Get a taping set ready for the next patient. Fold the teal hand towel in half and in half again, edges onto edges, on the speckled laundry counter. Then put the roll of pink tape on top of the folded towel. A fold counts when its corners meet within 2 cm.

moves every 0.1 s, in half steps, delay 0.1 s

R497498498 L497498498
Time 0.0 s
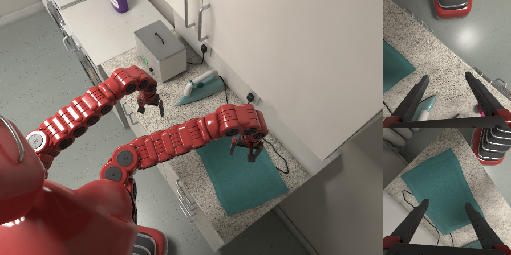C562 R551752355500600500402500518080e503690346 L456778417500600500402500518080e419701384

R506504499499498497500 L500498493500496500500
R521514502501496496500e515522503 L506500487497488501500e507504497
R529520500502494497500 L517502482496478499500
R529520493507492500496e533520483 L526504479491468499496e520516499
R525518490511490502500e534516477 L528506475488460500500
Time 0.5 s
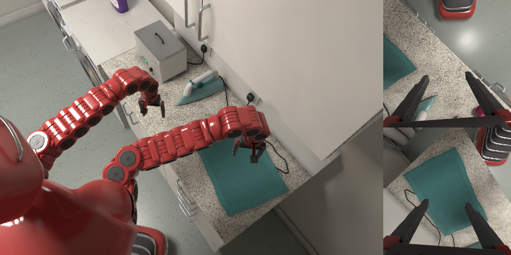C562 R555755355502600500401501515080e506692346 L458779415500600498400500508076e421701383

R528520487512490500478 L528506473489458498482
R528522490510490499500e531522478 L525508469489458495500e523504494
R527524491508488498500 L528506473491458492500e511490498
R524524489508488498500e528520480 L529504471488460490500e512488496
R525526488508490498500e527524477 L533502476489460488500e506504502
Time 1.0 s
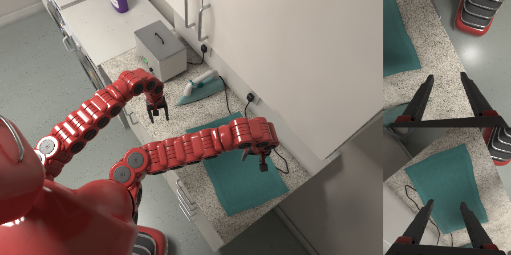C562 R562761354500600508400500506058e513696341 L465781410506599490403503475058e427702382

R523528484508490498500e525528476 L534508474486460488500e502512501
R520526484508490498500 L538506479487458487500
R517526485507490500500 L538506482485460486500
R515526484509490501500 L537506484484460485500
R514524483507490500500 L539506488482462483500
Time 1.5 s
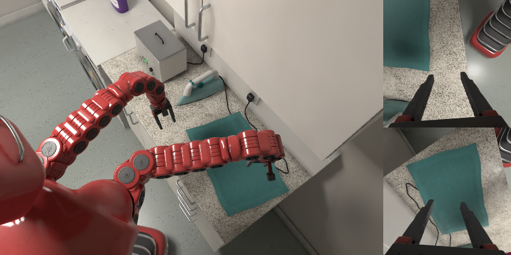C562 R567768350499599514400500498058e518700335 L474783405520596483417507445058e428701382

R514524483508490498500 L543506490482462483500
R509524482508490498500e517520478 L544506491482462483500
R508526481507490500500 L546502492483462482500
R509526479507490500500e520532477 L548502493483464482500
R506524480507490500500e518524476 L547504495483464482500e497530501
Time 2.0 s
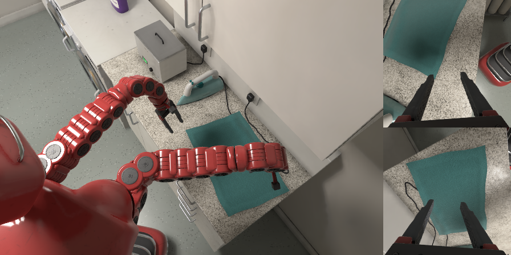C562 R571774347498598519401500490058e522703329 L485784404538590478438507422058e427708383

R504524479507490500500 L550508497484466480500
R502524479507490500500 L549508501484466480500
R502524479507490500500 L549508501484468480500
R503524478507490500500 L552508501485468478500
R499524476507492500500 L555504503488468475500
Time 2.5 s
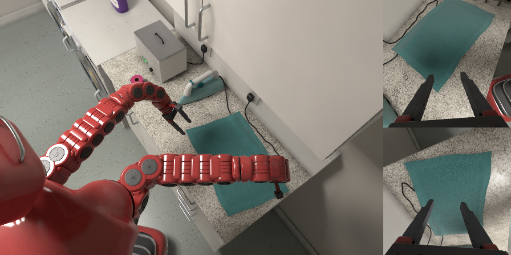C562 R572781342496597525402500482058e526708324 L497787404556580479462502407058e427715383

R497524476506492502500 L554506502490468475500
R492524476506492502500 L553508504491468473500
R492524476506490502500 L551506502494468472500
R490526475507490500500 L551510502497466472500
R490528475507490500500 L551512502499466473500
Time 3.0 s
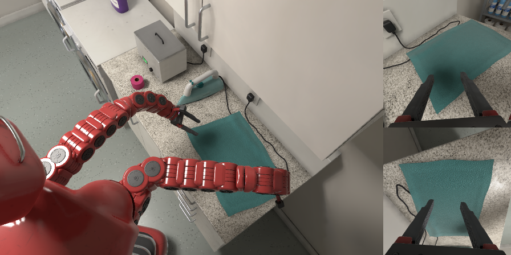C562 R572787337492595529403500475058e528710318 L510789405575565489487499401058e428720380

R490524479506494502500 L538514501500472478500
L518508502
R496502495
hold
hold
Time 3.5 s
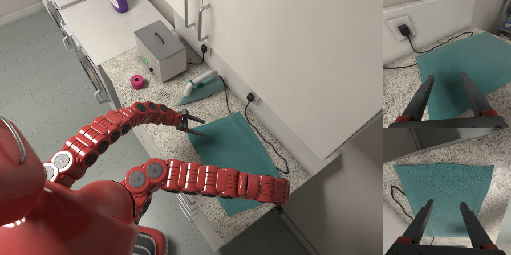C562 R571791334490594532404500471058e529713314 L517791406583556501502500400058e431724375

hold
hold
L498496496
R495496497 L496494495
R495494497 L494492494
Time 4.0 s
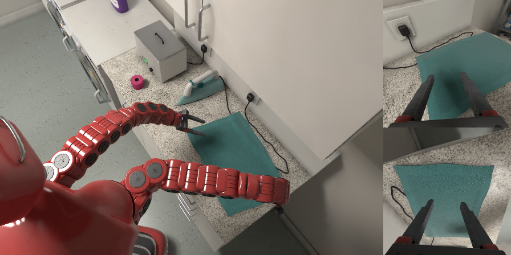C562 R571791334491594532404500472058e529713314 L517791406583556501502500400058e431724375

hold
hold
L497498498
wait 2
R497502498 L497502498
R497516498e503520502 L497516498e503524499
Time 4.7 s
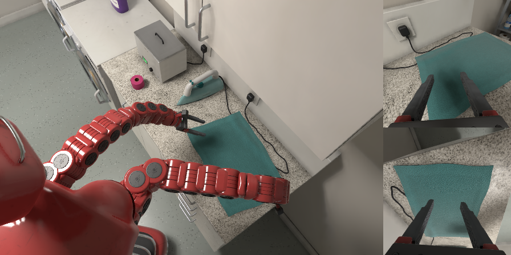C562 R571791334490594532404500472058e529713314 L517791405583556501502500400058e431723375

R497534498e503538502 L497534498e501542498
R497550498e502554501 L497550498e501558498
R498558499e503560502 L498558499e501568498
R498562499e503560502 L497562498e501572498
R497554498e503554502 L497552498e503562499
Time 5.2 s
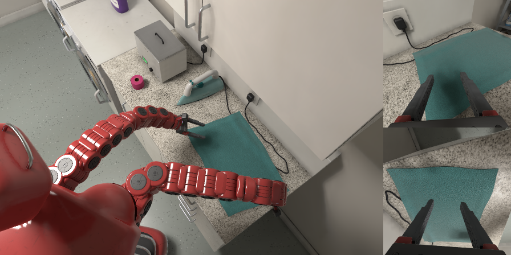C562 R570800334490594532404500472058e529721314 L517800405583556501502500400058e431732374

R497546498e503550502 L498546496e500554500
R497538498e501542503 L498538496e502546501
R497536498e502542504 L497536498e502542501
R497526501e501538503 L497526498e501532503
R498512499
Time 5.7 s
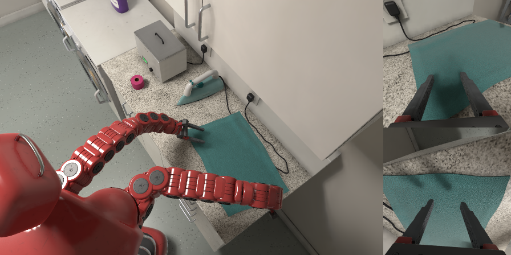C562 R570812334491594532404500472058e529732314 L517812405583556501502500400058e432744374

hold
hold
hold
hold
hold
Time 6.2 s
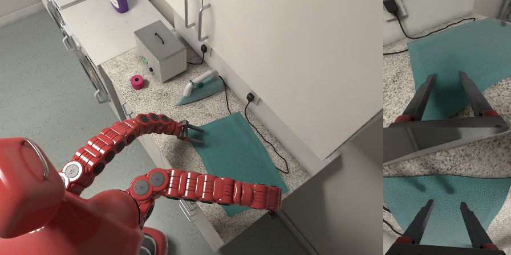C562 R570813334490594532404500472058e529735314 L517813405583556501502500400058e431745375

hold
L499498502
L499498504
L501496510501500498500
L501496513
L502496516502500497500e497538501
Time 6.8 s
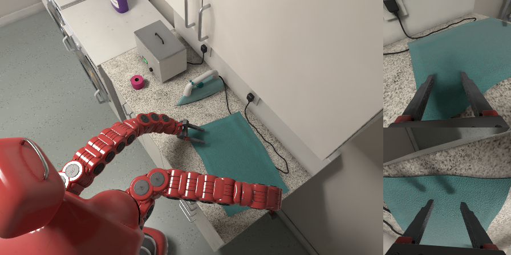C562 R571814334491594532404500472058e529735314 L517813406583556501502500400058e431747375

L502496516e494546494
L502498511e494548494
L503498507503502499500e492552497
L501500503e491554496
L498500499e487556494
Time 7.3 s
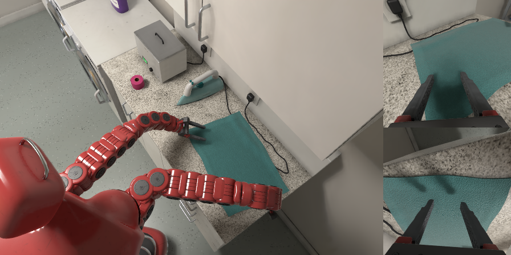C562 R571814334490594532404500472058e529735314 L518813410583555501501501400058e430755375

L498496492e487554491
L494498487498500499500e483550493
L492498483e485544490
L492498483497498501500e487538491
L492500480e488532490
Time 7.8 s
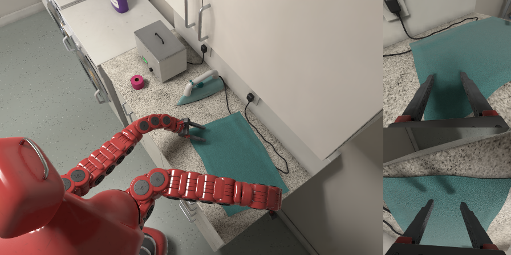C562 R571814334490594532404500472058e529735314 L518814409583555501501501400058e427767372

L494496484e490524493
L493496488
L494498491
L496498492
hold
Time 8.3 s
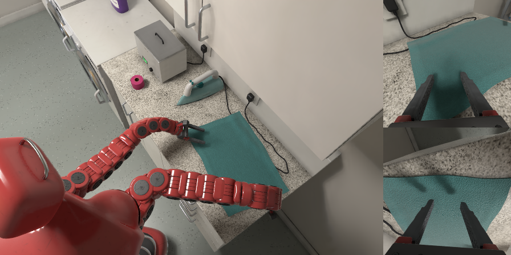C562 R571814334490594532404500472058e529735314 L517814406583556501501500400058e424773370

hold
hold
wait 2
L497494501
hold
hold
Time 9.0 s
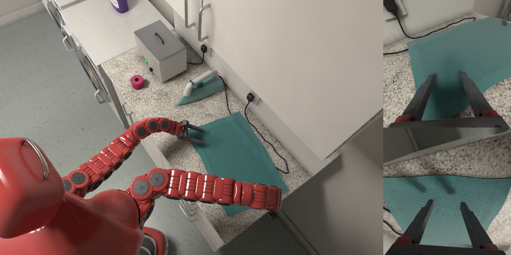C562 R571814334490594532404500472058e529735314 L517814406583556501501500400058e424773370

hold
R496500495497490498500 L497500498500496500500
R496504492494482498500 L495504497500494500500
R496516492492480497500 L494516494500492500500
R496526495495484497500 L493528496500494500500
R496532495497490498500 L494534494500496500500
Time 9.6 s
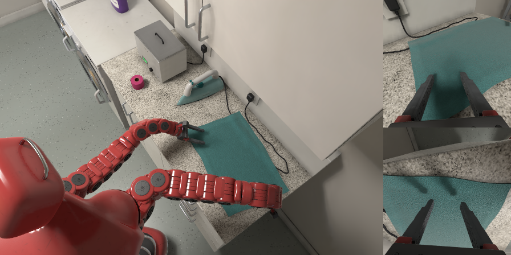C562 R570815333489595528407500464058e530737315 L517815406583556504504500400058e424775368

R498528496 L495526497
R497518498 L498514496
hold
L498508496
hold
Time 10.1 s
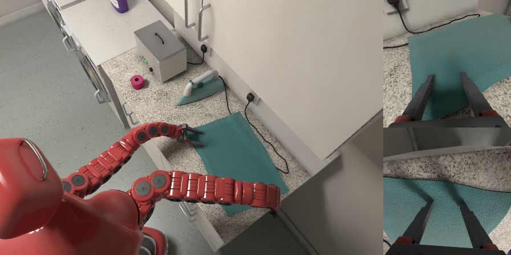C562 R570820333489596526409500460058e531740315 L516819405583555505506500400058e423778367

hold
R497502498500496500500 L490506486499498504500
R497500498500492500500 L480504475498494506500
R495500497500484500500 L466504456498490511500
R495500497500480500500e513494502 L458504444498486511500e480526472
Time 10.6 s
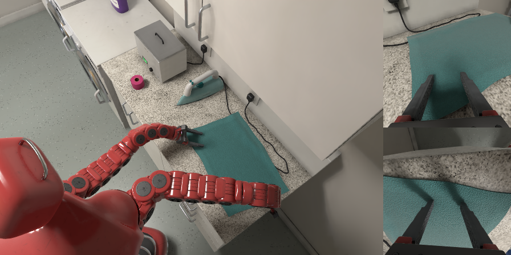C562 R570820333488596526410500457058e531740315 L515819403582556507509500400058e422780365

R496500495500478500500 L454502436498484513500
R495500497500476500500 L453502433498484513500
R496500495500476500500 L453504433498484513500
R495500497500476500500e513496502 L452504435497486512500e471540460
R495500497500476500500 L454504436495486511500e481542456
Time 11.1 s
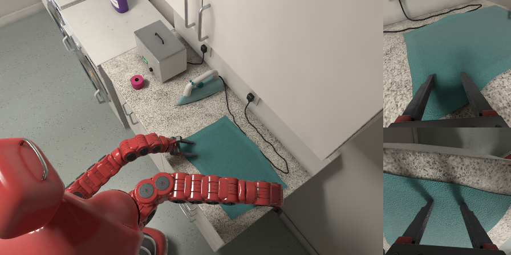C562 R570820332483596523419500441058e533739316 L504819390575564517522501402058e410786356

R495500497500476500500 L453504440495486511500e495544442
R496500495500476500500e509496504 L453504440497484512500e508536426
R496500495500478500500e513486502 L453502440497484512500e518530411
R496500495500476500500 L450502438494484513500e519522405
R496500495499476497500 L450502438494484513500e518512407
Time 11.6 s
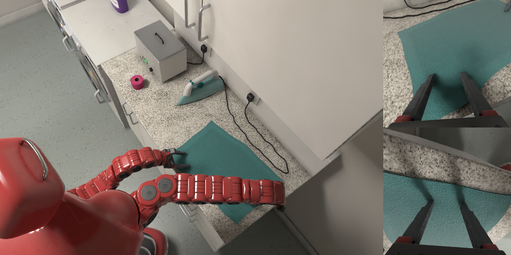C562 R569820332479596520431500428058e537738316 L495819376568569524533501406058e409795341

R496500495501476498500 L451504437494484513500e515506407
R495498497500476500500 L451502439494484513500e513500411
R497490498500482500500 L465494455495486508500e516492436
R497480498 L480482475496494507500e518484466
R500470500499498497500 L494474501498510506500e526472505
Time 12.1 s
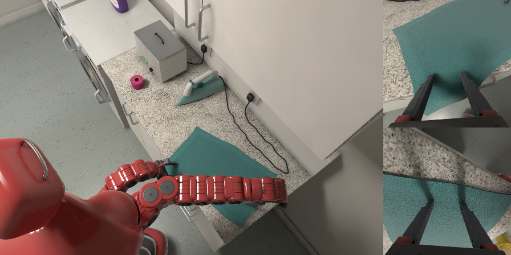C562 R569819331476596516444500417058e538738316 L485819363560575529544500410058e412797321

R503466502498500496500 L504470519497526508500e532462535
R507472504496502495500 L507476529497538508500e533458555
R508482503496502495500 L511480531497542508500e532456564
R508488503 L509486530498542506500e522460572
R508490503498500496500 L509488530498542506500
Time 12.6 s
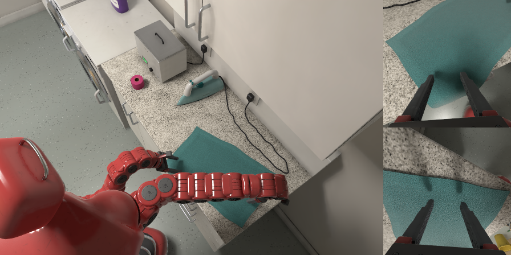C562 R570814332479597514444500417058e537735318 L487814369560579514522500402058e418789328

R508492503496502495500 L509494530500542507500
R508494503497502493500 L510494533500544507500
R508494503497502493500 L510494533500544507500
R508496503496502495500 L508496532500542507500
R508496503496502495500 L509496530501542506500
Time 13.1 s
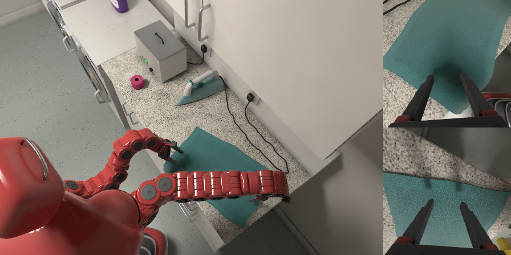C562 R573813333483598512443500418058e536735320 L490813376556582493487500401058e421780347

R508498503496502495500 L508496532503542507500
R509498501 L508498532503542507500
R508498503496500495500 L508496532503540507500
R507498500498502496500 L507498529504538505500
R503498502498502496500 L507498526504534505500e520418564
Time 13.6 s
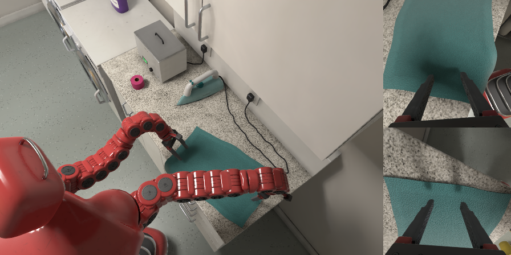C562 R575813334487599509442500419058e536735321 L492813383546586477455500411058e423767367

R503498499498502496500 L505498522502528504500e526422548
R502498501 L505494515502516501500e521442530
hold
hold
L497498498
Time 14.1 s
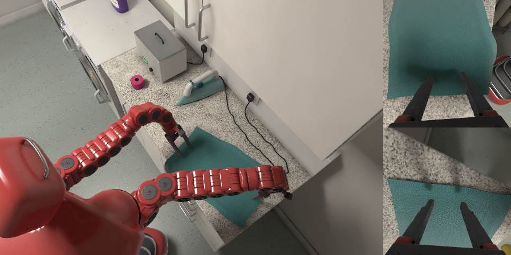C562 R577813334489599508441500419058e535736323 L493813387540587471441500419058e426752377

hold
R497498498
hold
L497500498
hold
hold
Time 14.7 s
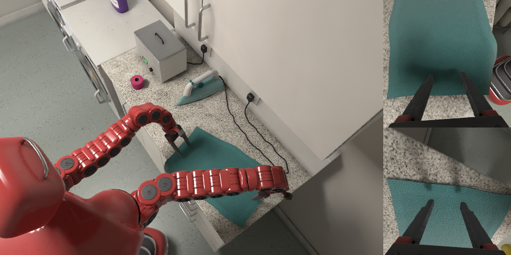C562 R576813334489599508441500419058e535736323 L493814387540587471442500419058e426753377

L498498499
hold
hold
hold
R496516495494504491500 L482514512505504503500
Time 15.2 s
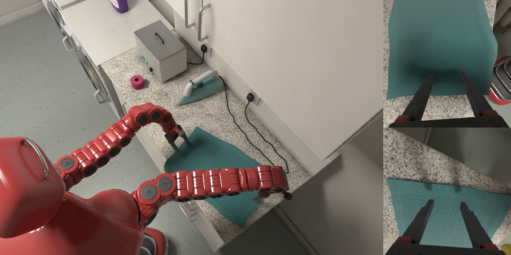C562 R576813334489599508441500419058e535736323 L493814387540587471442500419058e426753377

R497532491488506482500 L470530524509508508500
R496538492488506485500 L473536523
R498530496494504491490 L485526512505504503490
R499516494 L494512498
R497506493498500499481 L496504495503500499490
